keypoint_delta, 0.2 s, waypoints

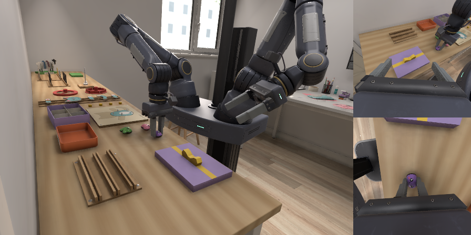R -55 314 735, 0 100 0, -73 0 -69, 24. L 174 159 555, -82 57 -2, -2 0 100, 110. Base. Camera 1115, 2 32 95, 100 -7 0

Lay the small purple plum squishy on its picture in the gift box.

R500500500497500497504500503 L500500500 B500500500
